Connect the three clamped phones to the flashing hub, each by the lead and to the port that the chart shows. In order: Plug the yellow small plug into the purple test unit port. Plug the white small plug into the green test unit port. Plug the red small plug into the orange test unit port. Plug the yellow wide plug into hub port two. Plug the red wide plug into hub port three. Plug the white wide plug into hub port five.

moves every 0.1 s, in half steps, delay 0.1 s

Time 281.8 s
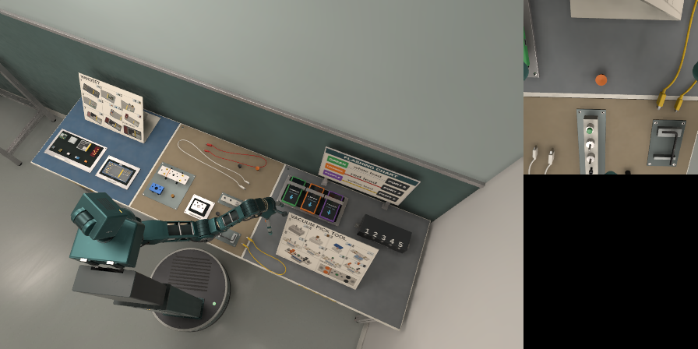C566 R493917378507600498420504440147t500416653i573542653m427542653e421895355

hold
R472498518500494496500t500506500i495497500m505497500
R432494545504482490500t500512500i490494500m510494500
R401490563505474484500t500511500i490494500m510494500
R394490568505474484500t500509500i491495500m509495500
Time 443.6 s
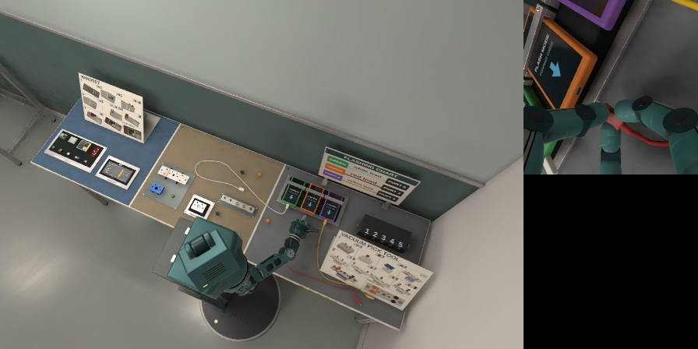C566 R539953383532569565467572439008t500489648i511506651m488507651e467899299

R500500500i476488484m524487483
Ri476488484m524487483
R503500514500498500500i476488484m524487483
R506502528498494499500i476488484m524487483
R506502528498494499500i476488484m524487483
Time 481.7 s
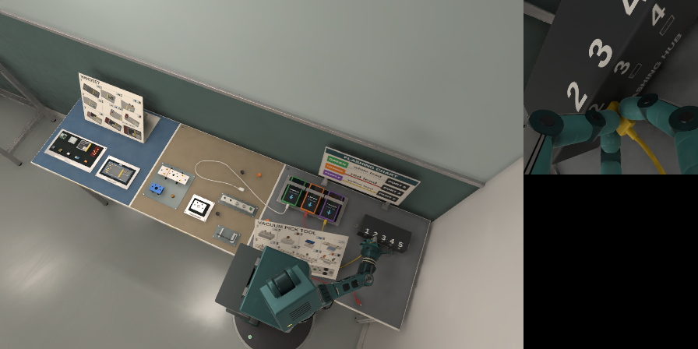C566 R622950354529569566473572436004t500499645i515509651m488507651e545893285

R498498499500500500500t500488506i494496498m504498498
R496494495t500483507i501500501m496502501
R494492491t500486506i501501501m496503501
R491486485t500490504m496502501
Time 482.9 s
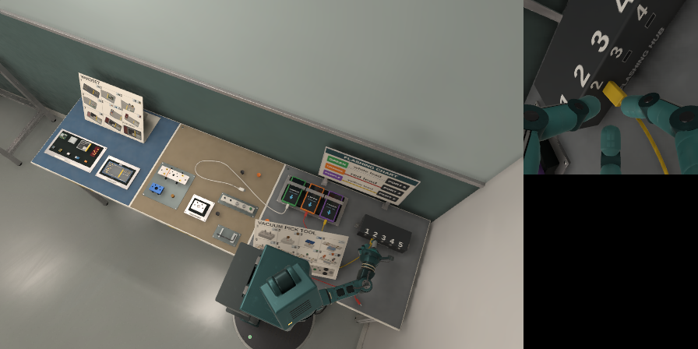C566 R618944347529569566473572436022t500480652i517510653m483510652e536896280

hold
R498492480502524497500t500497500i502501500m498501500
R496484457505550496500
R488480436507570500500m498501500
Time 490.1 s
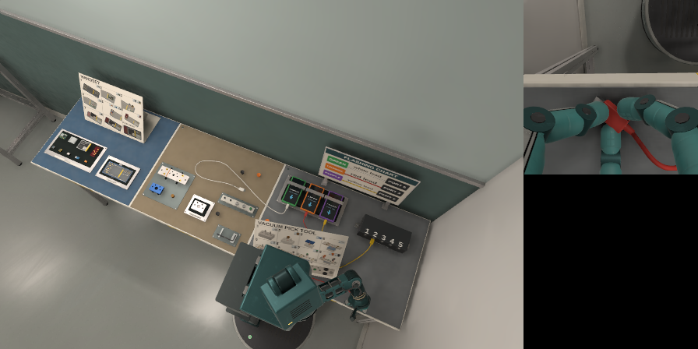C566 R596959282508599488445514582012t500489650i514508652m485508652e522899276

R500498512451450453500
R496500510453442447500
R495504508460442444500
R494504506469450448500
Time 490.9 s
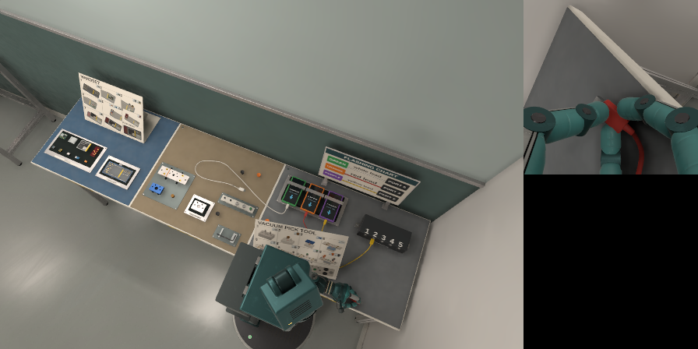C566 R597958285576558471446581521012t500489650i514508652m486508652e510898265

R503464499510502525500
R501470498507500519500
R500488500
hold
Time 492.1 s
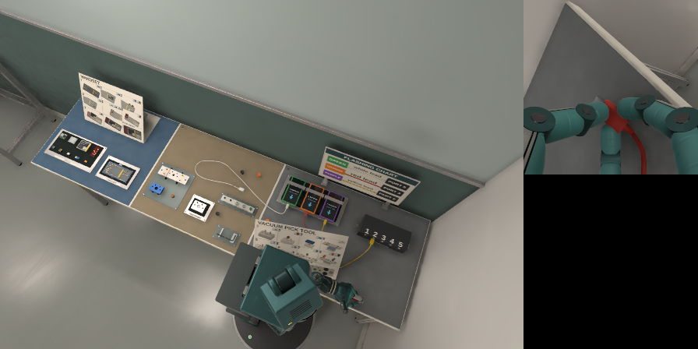C566 R597953285569568474437574524012t500489650i514508652m486508652e505897262

hold
R521500501501496503500t500511494i479488487m520489488
R542500505503492507500i478487485m521488487
R559498508503490507500t500512493
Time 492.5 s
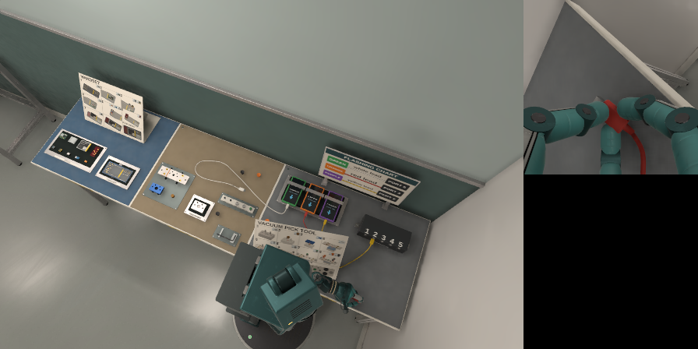C566 R598953285569568475436573523012t500489650i514508652m486508652e505897262

R565498513503484507500
R577498524504472509500
R581498536503460511500
R575496554501448510500
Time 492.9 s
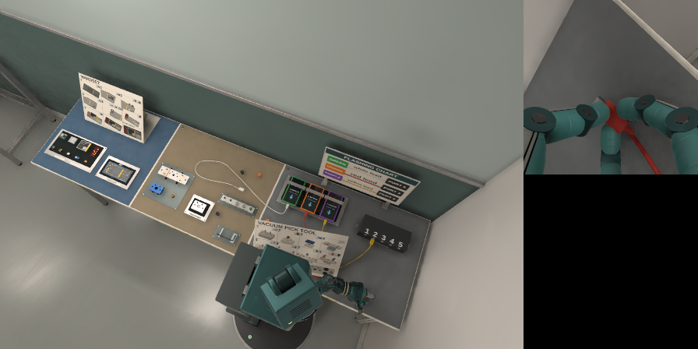C566 R612953289567573486429568516011t500490649i513508652m486508652e508898269

R560494563500442507500
R536494551501456503500
R516496531500474500500
R506496520501484498500
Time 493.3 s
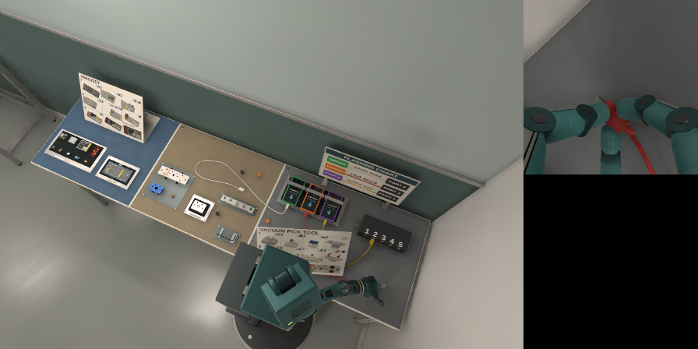C566 R625952301563577509424564490011t500490649i513508652m486508652e515899273

R506494518501486498500
R506498518500486500500
R504504517499486502500
R507504516500486500500
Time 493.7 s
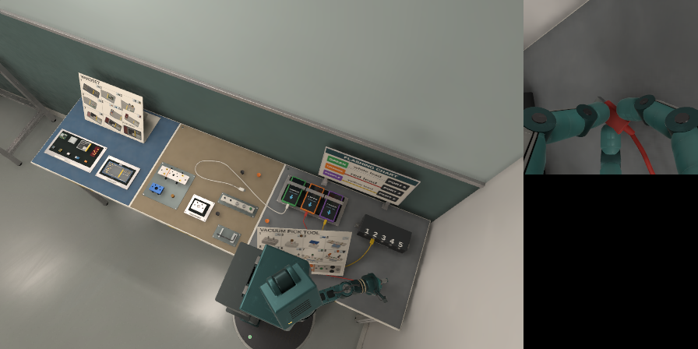C566 R626952305562577516426564481011t500490649i513508652m486508652e517899274

R508498517501488498500
R510494518502488497500
R507496519502486497500
R511498540501470494500
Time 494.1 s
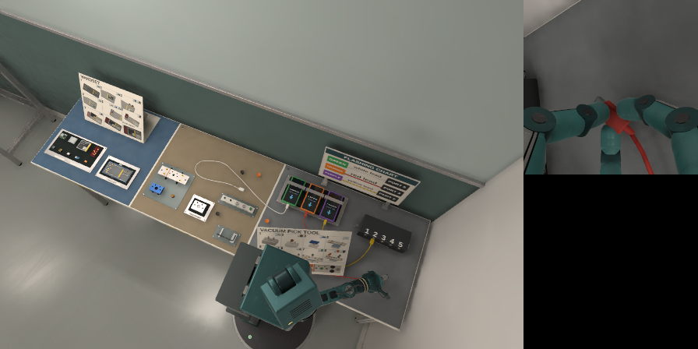C566 R627952309560577522428564474011t500490649i513508652m486508652e519899275

R514500568502450489500
R513500588505440489500
R507502594505438492500i478488487m522489487
R503504594503438495500
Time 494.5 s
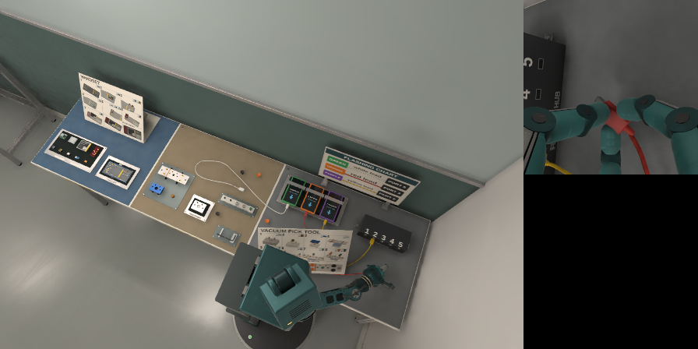C566 R629951322555572541443569455011t500490649i513508652m486508652e527898276

R500504590503440499500
R502504572502454501500
R507502549501470503500
R508502529501484503500i478489486m522489487
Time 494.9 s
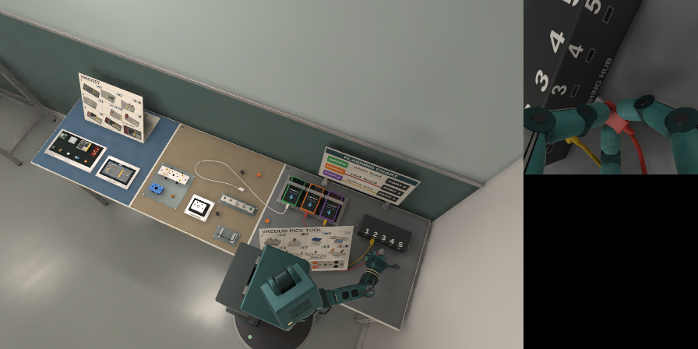C566 R629952341536570561466571438011t500490649i513508652m486508652e545894281

R507502516502490501500
R504502509
R503502507
R504502505499498502500
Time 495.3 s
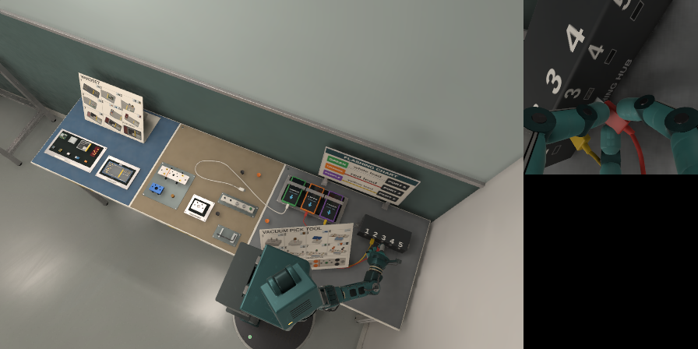C566 R630953345531570565471571436011t500490649i513508652m486508652e552891283

hold
hold
Ri478489486m522489487
Ri478489486m522489487
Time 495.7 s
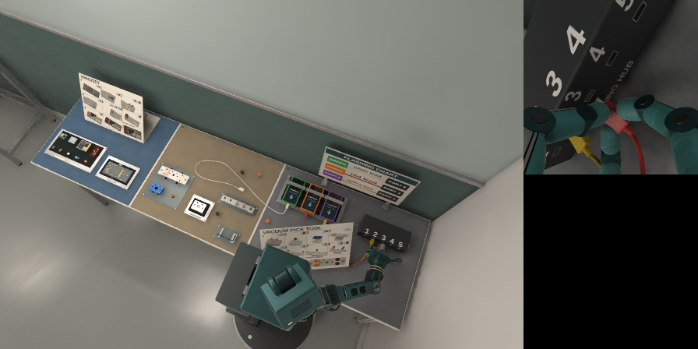C566 R630953346529571564471571436011t500490649i513508652m486508652e554890283

Ri478489486m522489487
R502498501i478489486m522489487
R503498507i478489486m522489487
R504498509i478489486m522489487
R505498508i478489486m522489487
R504498505i478489486m522489487
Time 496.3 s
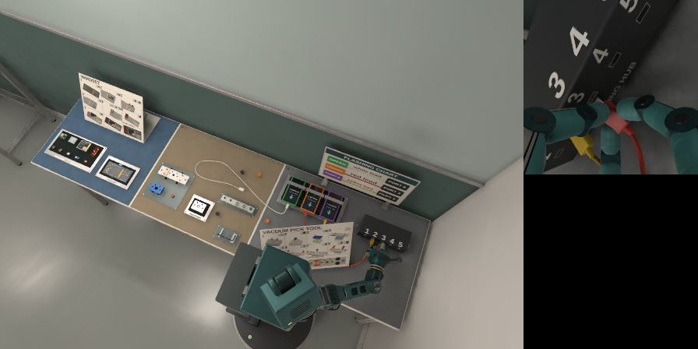C566 R630953347529571564471571436011t500490649i513508652m486508652e554890284

R504498505i478489486m522489487
R503500507i478489486m522489487
R501500506i478489486m522489487
R502498504i478489486m522489487
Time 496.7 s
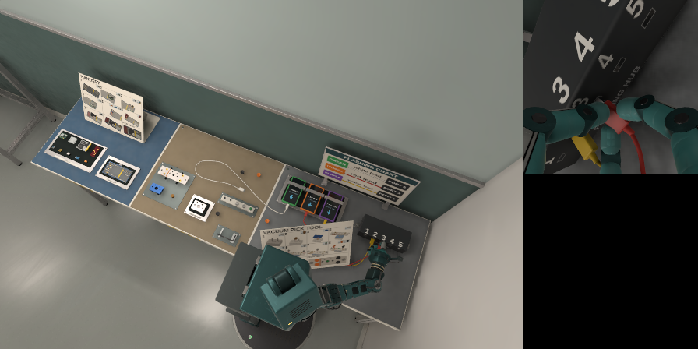C566 R631952348530571564471571436011t500490649i513508652m486508652e555889284

R502496504i478489486m522489487
R502492504i478489486m522489487
R503490507i478489486m522489487
R503488507i478489486m522489487
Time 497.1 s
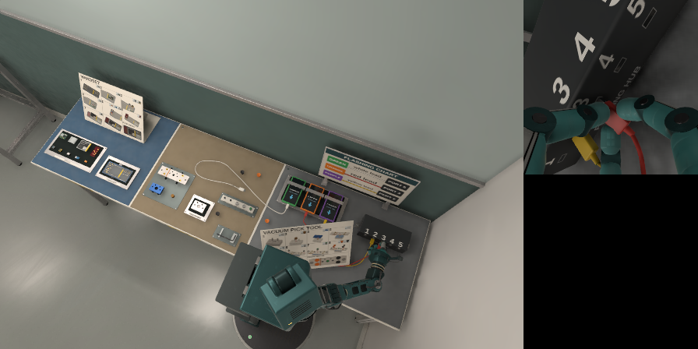C566 R631952348529571564471570435011t500490649i513508652m485508652e555889284

Ri478490487m522489487
Rt500501500i480488487
Rm521488486
Ri479488486m522488486
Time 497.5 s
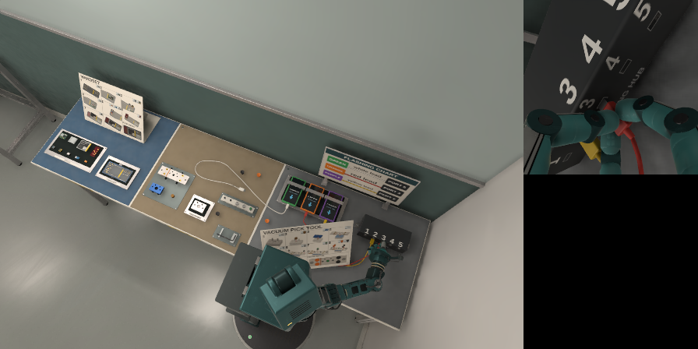C566 R631951348529571564471571435004t500499644i512507651m486508652e554890284

hold
hold
Rm522488486
Rm522488486
R504498509m522488486
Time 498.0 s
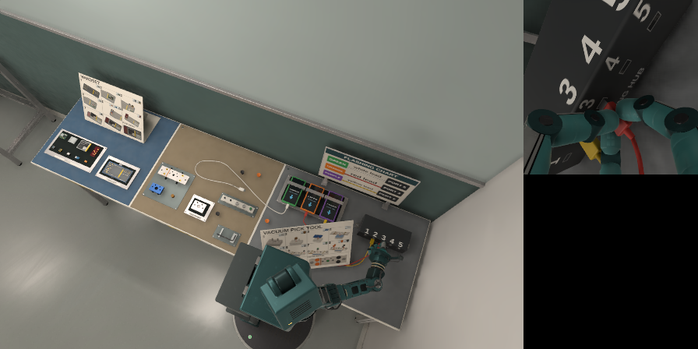C566 R631951348529571564471571435005t500499644i513507651m485508652e554890284

R506498513m522488486
R508498517t500499501i478488486m522488486
R509498520i478488486m522488486
R510498522i478489486m522488486
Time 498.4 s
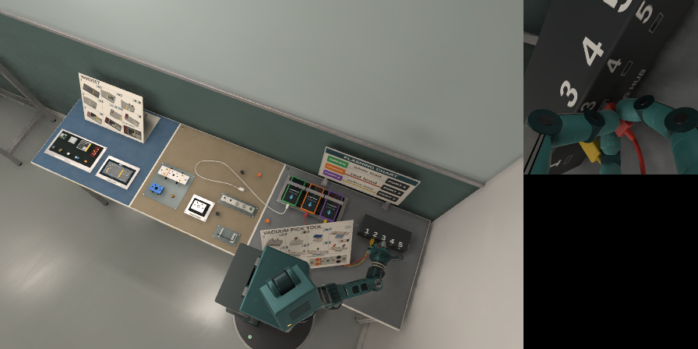C566 R632951349529571564471570435005t500499644i513507651m485509652e555889285

R511498524i478488486m522488486
R511498524t500501500i479488486
hold
hold
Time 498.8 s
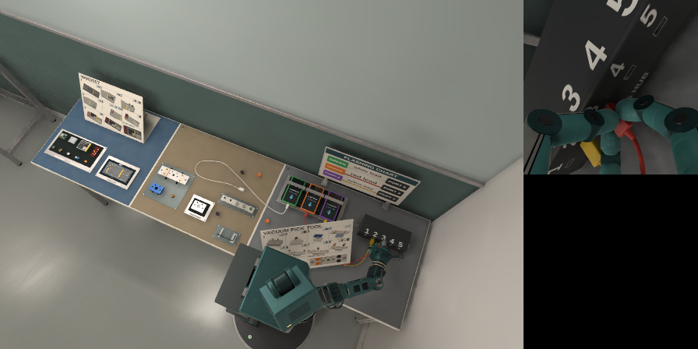C566 R632951350529571564471570435005t500498645i512507651m485509651e557888286

R503498511501502498500
R501498503t500501500i484491491m517490491
R500500500t500500499i494497497m506497497
R498498499t500499500i501500500m499500500
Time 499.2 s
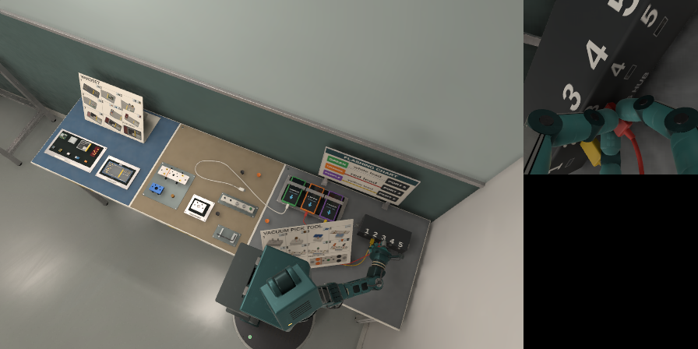C566 R632951350529571564471571435006t500498645i513507651m485509652e556889285

R497496493
R496492488t500497501i501501500m499501500
R493488481
R490482478m500500499
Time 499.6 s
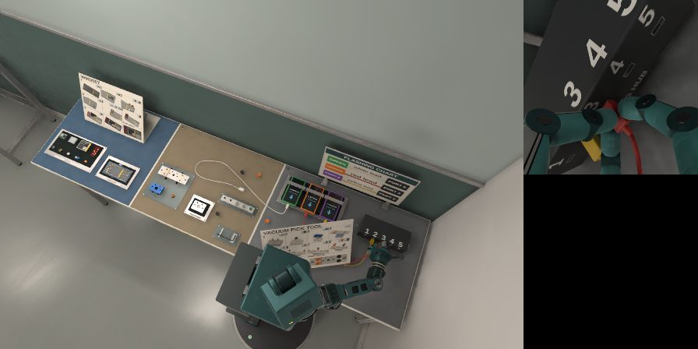C566 R631949348530571564471571436010t500496645i514508652m482510652e554890284

R488476471
R486472470t500496502
R489482479t500491504i501501500m501500500
Rt500489505i502501500m501499501
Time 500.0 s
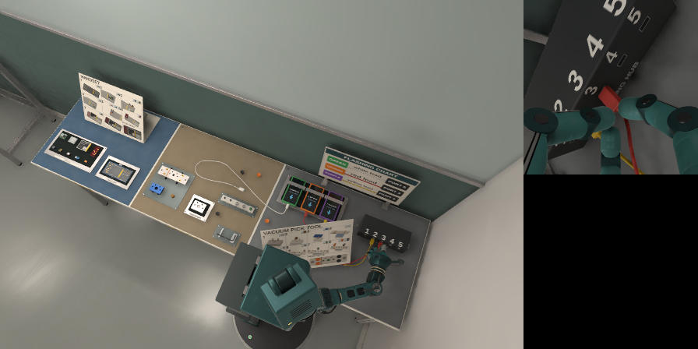C566 R629944342530571564471571436012t500494647i515508652m483510651e547893281

R499500502t500491505
Rt500494503
R502498501504504505500t500493501i503502500m497501500
R508482495523524524500t500489501i508505501m492504500
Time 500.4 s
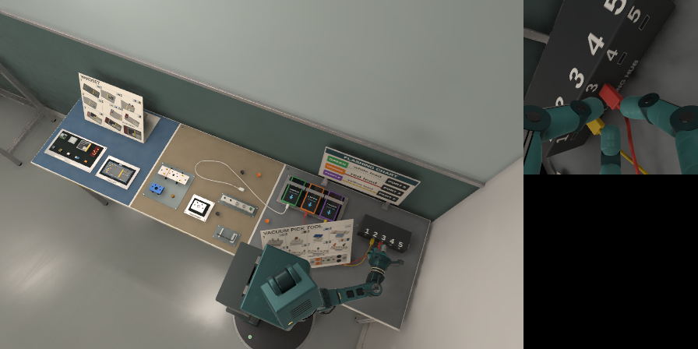C566 R629944342530570564471571436020t500483652i516509652m484510652e546894280

R514464490543546544500
R516456486556554554500
R516456489561552557500
R516456489564550556500t500499500
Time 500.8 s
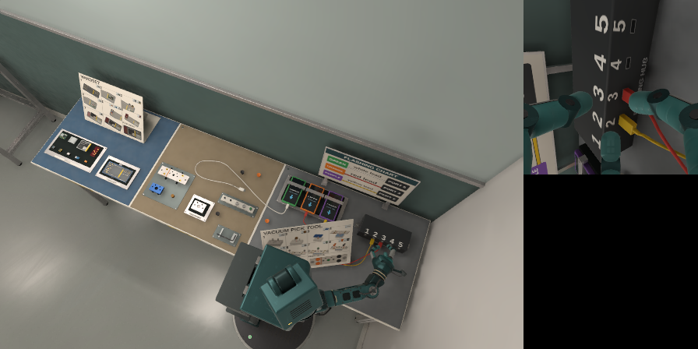C566 R632936340531557576433570475038t500473653i524514653m476514652e541895279

R515458491567546556500
R515458491570544553500
R517456492571542552500
R515458491574540551500
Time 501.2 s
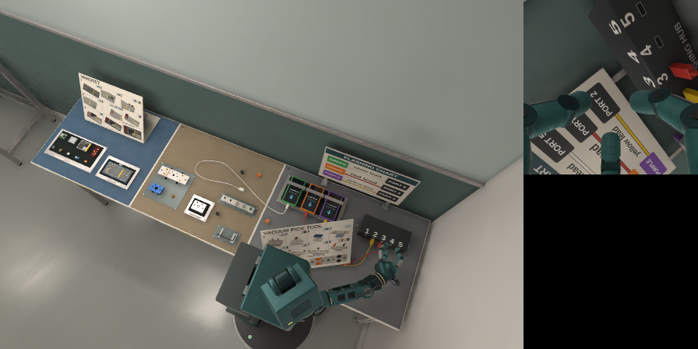C566 R636927339540530586411534530039t500472653i524514653m476514652e536897279

R515458491575538549500
R516456493576536548500
R516454493577536546500
R519454493580536545500
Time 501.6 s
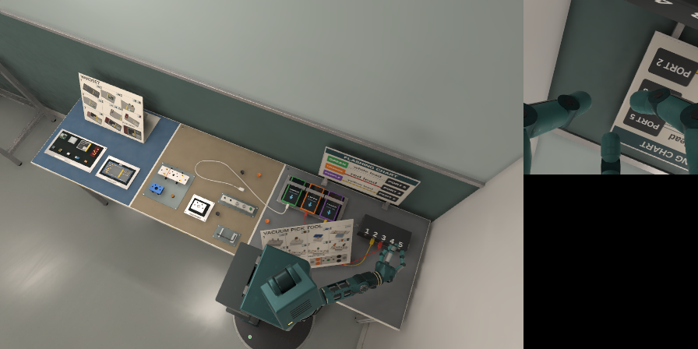C566 R639917337558500581421476556039t500472653i524514653m476514652e532897279

R517454492581534544500
R516454493581534544500
R513454494581534544500
R511452493582534542500
